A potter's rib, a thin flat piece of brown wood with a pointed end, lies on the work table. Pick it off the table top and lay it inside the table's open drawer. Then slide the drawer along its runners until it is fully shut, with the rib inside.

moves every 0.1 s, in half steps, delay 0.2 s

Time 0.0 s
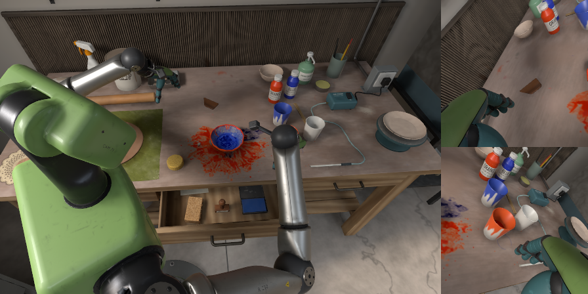C551 R558678386500600500557500582096t515488623i521606624m504606625r487607622l472604602e547667289 L451664454500600501444501417096t515512623i521394624m504394625r487393622l472396602e358648419

hold
Lm500502500
Li498500500m500519499r500511501l500502501
Li496500500m500544485r500542494l502524507
Li495500500m501555462r502563467l506554496
Lm502541456r503551448l507561468
Li498500500m502518469l505539455
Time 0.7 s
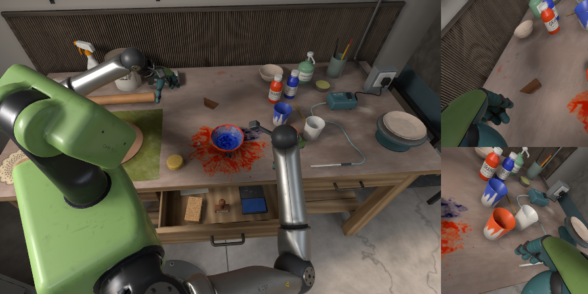C551 R558678386500600500557500582096t515488623i521606624m504606625r487607622l472604602e547667289 L451664454501600501444501417086t515512623i518395624m504428618r487422620l473411608e358648419

Lm501504487l501511465
Lm500501494l500499484
Li500501500m500500495r500499495l500499494
L508508509t500494501i500506501l501500497
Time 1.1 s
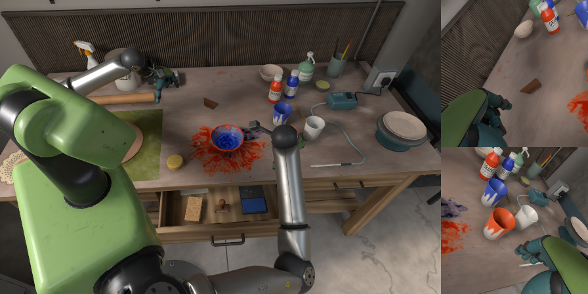C551 R558678386500600500557500582096t515488623i521606624m504606625r487607622l472604602e547667289 L451664454501600501444501417072t515512623i516395624m506456578r490460571l478461563e358648419

L519520523t500489501i500511501
L531532539499500498500t500488501i500514498r500500499
L541542547497498497500t500489499i499513493
L544546552t500490495i499507495
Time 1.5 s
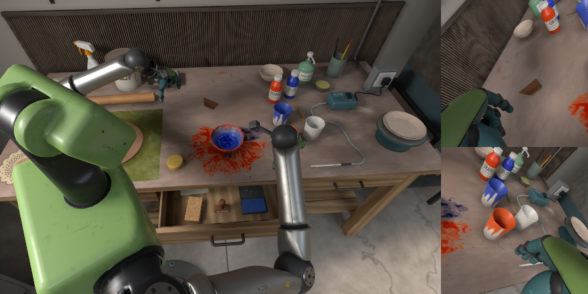C551 R558678386500600500557500582096t515488623i521606624m504606625r487607622l472604602e547667289 L455668459501600500444500417055t515502624i516407625m506456574r490459566l479461560e359644421

L544546554500498497500t500494495i500503495
L544546554t500496497i500501500l500500499
L543548556499498496500t500495503i501507498m500500499r500500498l500500498e558376533
L541546557t501500498i500500499m500501500r500501500l500500499e574392530
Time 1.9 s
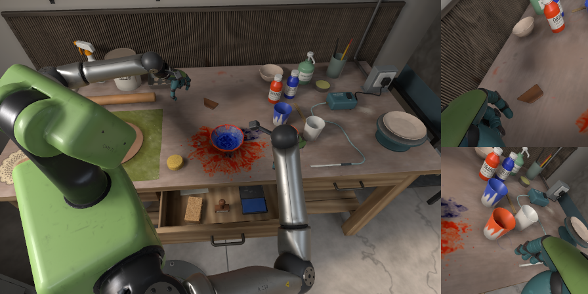C551 R558678386500600500557500582096t515488623i521606624m504606625r487607622l472604602e547667289 L464678470502600499445500416042t515492620i515415618m506456574r490460566l479461560e366625429

L543546556t499500496i500498499m500500501e587420528
L544544554499498498500m500500501r500500501l500500501
L544546554497498497500t499501498
L544546554
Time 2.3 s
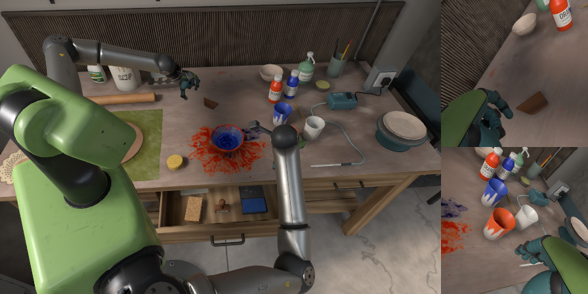C551 R558678386500600500557500582096t515488623i521606624m504606625r487607622l472604602e547667289 L472687481503600498445500416040t515491618i515415618m506457574r490460566l479461559e379609434

L544546554500498497500
L545544556500498497500e597500512
L544544554499500496500e594512508
L538538544e585514503
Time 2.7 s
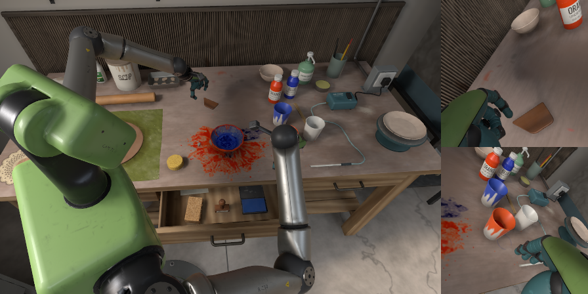C551 R558678386500600500557500582096t515488623i521606624m504606625r487607622l472604602e547667289 L482697492505600496446499416041t515492617i515415618m506456575r490460566l479461560e399604438

L524530530e581496496
L516514523e580482487
L510502515502498499500e551484490
hold
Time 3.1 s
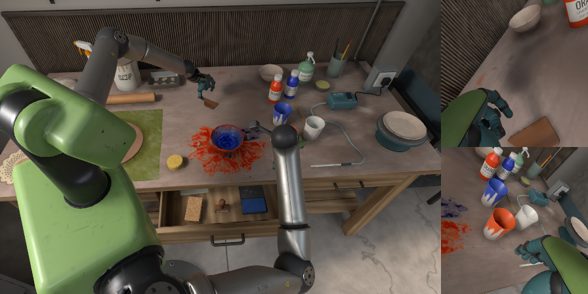C551 R558678386500600500557500582096t515488623i521606624m504606625r487607622l472604602e547667289 L489705500507600495446499416041t515492617i515415618m506456575r490460566l479461560e418606440

hold
hold
hold
L502510496e529492492
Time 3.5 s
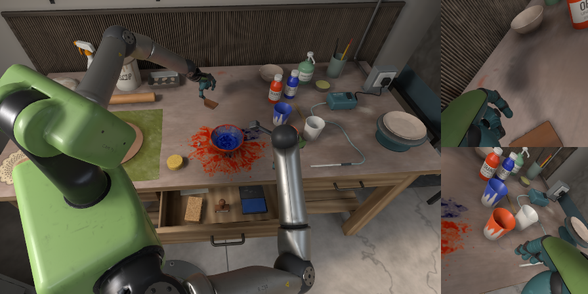C551 R558678386500600500557500582096t515488623i521606624m504606625r487607622l472604602e547667289 L490705502508600496447500415041t515492617i515415618m506456575r490460566l479461560e424604438

Le538490490
L503504500
L498500501
hold
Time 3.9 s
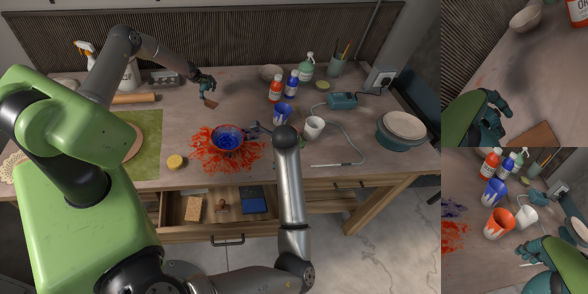C551 R558678386500600500557500582096t515488623i521606624m504606625r487607622l472604602e547667289 L491706501508600496447500415041t515492617i515415618m506456575r490460566l479461560e429602437

hold
L500500500
hold
L500502500e506498498
Le513496497
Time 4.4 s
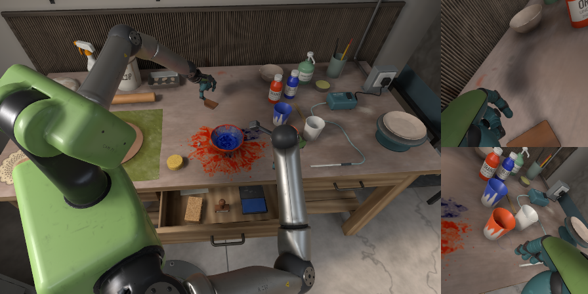C551 R558678386500600500557500582096t515488623i521606624m504606625r487607622l472604602e547667289 L491706501508600496447500415041t515492617i515415618m506456575r490460566l479461560e429602437

L500502500
hold
hold
hold
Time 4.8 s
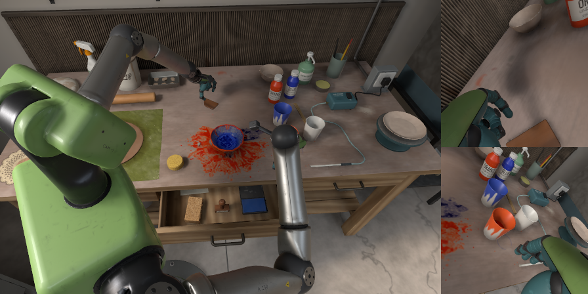C551 R558678386500600500557500582096t515488623i521606624m504606625r487607622l472604602e547667289 L491706501507600496447500415041t515492617i515415618m506456575r490460566l479461560e431602437

L479486486
L458470470
L443454459500502500500
L434448453
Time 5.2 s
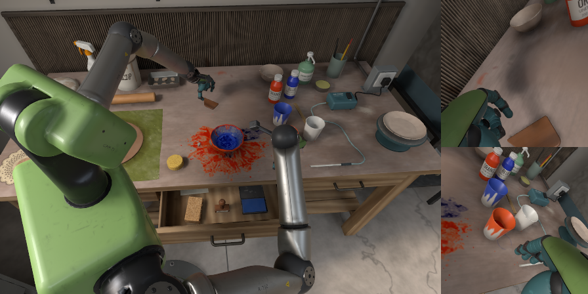C551 R558678386500600500557500582096t515488623i521606624m504606625r487607622l472604602e547667289 L486703498508600496447500415041t515492617i515415618m506456575r490460566l479461560e429596435

L428446450
L430446449
L444458460497502500500
L463472473
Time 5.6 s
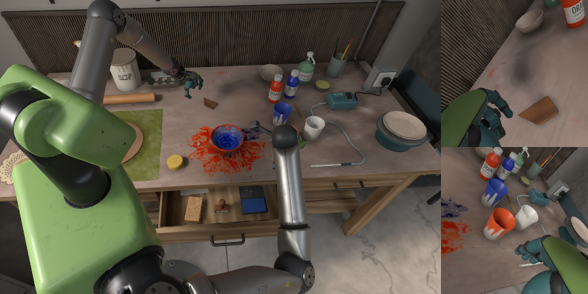C551 R558678386500600500557500582096t515488623i521606624m504606625r487607622l472604602e547667289 L471692488507600496446501416041t515492617i515415618m506456575r490460566l479461560e422578428

L480488485
hold
hold
hold
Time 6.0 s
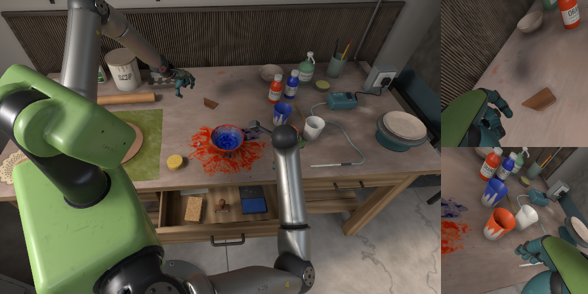C551 R558678386500600500557500582096t515488623i521606624m504606625r487607622l472604602e547667289 L466688484508600495446500416041t515492617i515415618m506456575r490460566l479461560e416574426

hold
L497498503
L492494506
L486488514502498499500
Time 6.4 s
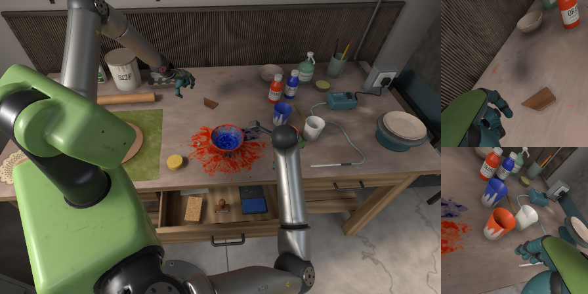C551 R558678386500600500557500582096t515488623i521606624m504606625r487607622l472604602e547667289 L466688484507600495445500416041t515492617i515415618m506456575r490460566l479461560e415574426

L476484522502496499500
L467480526502496499500
L458480531502496496500
L451482535502496496500
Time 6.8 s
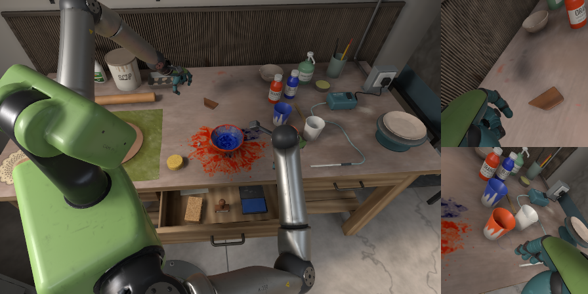C551 R558678386500600500557500582096t515488623i521606624m504606625r487607622l472604602e547667289 L461684488508600496447501415041t515492617i515415618m506456575r490460566l479461560e407574426

L447486536500494497500
L445492534500494497500e412538502
L442498534500494497500e406552502
L443510531499494496500e410564501
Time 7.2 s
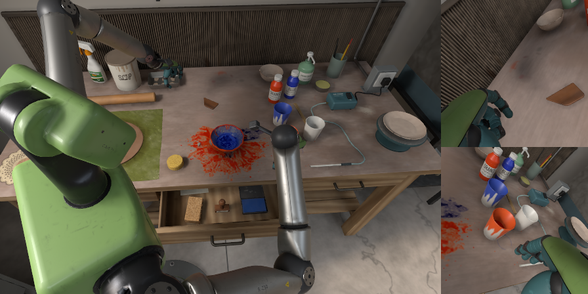C551 R558678386500600500557500582096t515488623i521606624m504606625r487607622l472604602e547667289 L449681496511599498451504413041t515492617i515415618m506456575r490460566l479461560e389580427

L450522527497494497500e419576501
L462534523497494497500e428590504
L474544519496496498500e441600504
L490552513496498498500e458606506
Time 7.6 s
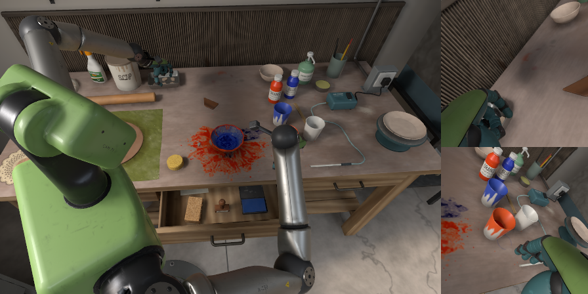C551 R558678386500600500557500582096t515488623i521606624m504606625r487607622l472604602e547667289 L438685502514599497455504411041t515492617i515415618m506456575r490460566l479461560e371597427

L510558510497498500500e475612507
L531558506496500501500e496614511
L550556501496502501500e514610511
L566550498498504501500e531604513
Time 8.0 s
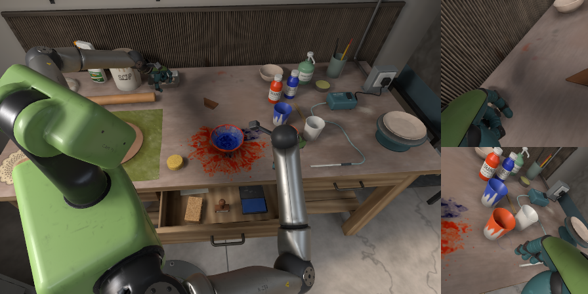C551 R558678386500600500557500582096t515488623i521606624m504606625r487607622l472604602e547667289 L439697504515599494456501410041t515492617i515415618m506456575r490460566l479461560e365621428

L583542494498506501500e548596515
L595532493500506503500e561586515
L602520489501506504500e571574515
L602508489501508504500e574558512
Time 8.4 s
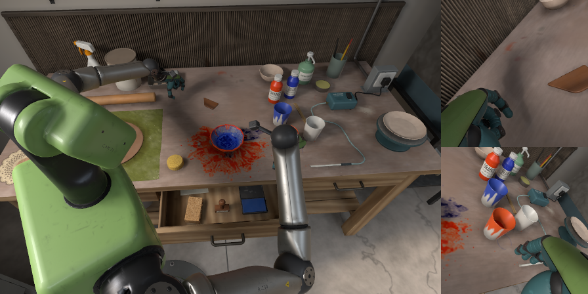C551 R558678386500600500557500582096t515488623i521606624m504606625r487607622l472604602e547667289 L453705504514599491454499411041t515492617i515415618m506456575r490460566l479461560e371638430

L601500488503508503500
L595492487505506503500
L587484486505506503500
L575482488505506503500
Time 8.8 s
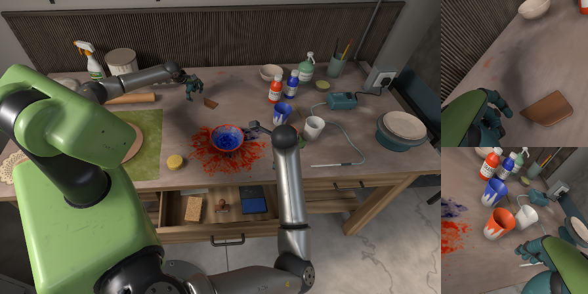C551 R558678386500600499557500582096t515488623i521606624m504606625r487607622l472604602e547667289 L477707502510599492449498414041t515492617i515415618m506456575r490460566l479461560e391653434

L562482488504504502500
L546484491504502502500
L531488493
L517494496501502502500
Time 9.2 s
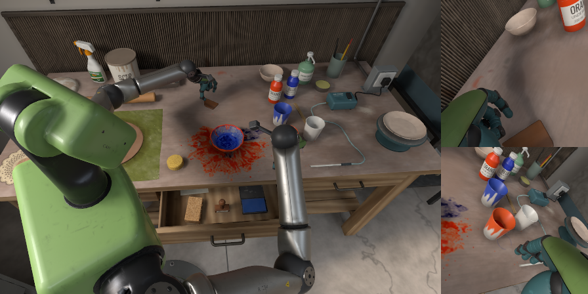C551 R558678386500600500557500582096t515488623i521606624m504606625r487607622l472604602e547667289 L490703500508600495446500416041t515492617i515415618m506456575r490460566l479461560e403656435

hold
hold
L494518502
L488536507499498498500
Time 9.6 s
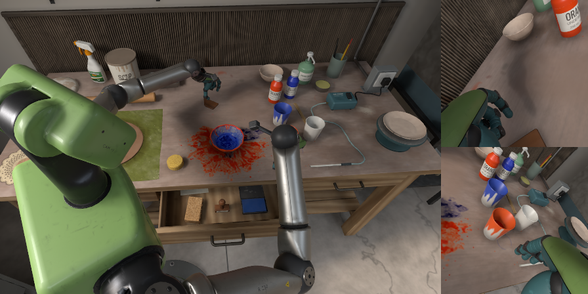C551 R558678386500600500557500582096t515488623i521606624m504606625r487607622l472604602e547667289 L493702500507600495446500416041t515492617i515415618m506456575r490460566l479461560e405656435

L484550513499496498500
L484554513
L489550506
L497534503
